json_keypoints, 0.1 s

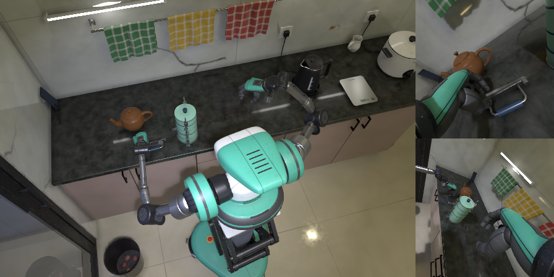R 370 -186 1280, 14 11 -98, 76 62 17, 36, tips 15 21 124, 24 72 125, 6 72 125, -10 40 66, -21 39 59. L 577 310 899, 20 -11 -97, -97 9 -21, 17, tips 15 -31 124, 23 -63 125, 6 -63 125, -10 -40 67, -22 -39 60. Base. Camera -447 374 2518, 48 -21 -85, -41 -91 -1
{"right": {"points": [353.9, -198.9, 1397.8, 348.8, -203.5, 1274.8, 391.9, -168.4, 1284.6], "thumb": [14.7, 20.7, 124.4], "index": [23.7, 71.8, 125.4], "middle": [6.2, 72.3, 125.4], "ring": [-10.2, 40.1, 66.1], "little": [-21.1, 39.3, 59.3]}, "left": {"points": [553.3, 322.6, 1015.9, 559.5, 311.5, 895.2, 595.4, 308.1, 903.0], "thumb": [15.3, -30.9, 124.5], "index": [23.4, -62.7, 125.0], "middle": [6.0, -63.1, 124.9], "ring": [-9.8, -40.1, 66.5], "little": [-21.5, -39.0, 60.0]}, "base": [0.0, 0.0, 0.000]}

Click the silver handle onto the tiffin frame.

{"right": {"points": [353.9, -199.0, 1397.9, 348.7, -203.6, 1274.8, 391.9, -168.4, 1284.6], "thumb": [14.8, 20.8, 124.4], "middle": [6.2, 72.0, 125.4], "ring": [-10.3, 40.1, 66.2], "little": [-21.5, 39.3, 58.6]}, "left": {"points": [554.2, 321.5, 1010.7, 560.0, 310.8, 889.8, 596.4, 307.4, 897.7], "thumb": [15.4, -30.3, 124.5], "index": [23.4, -62.0, 125.6], "middle": [6.0, -62.5, 125.4], "ring": [-9.2, -40.2, 66.0], "little": [-21.3, -39.0, 60.0]}, "base": [-0.1, 0.0, 0.000]}
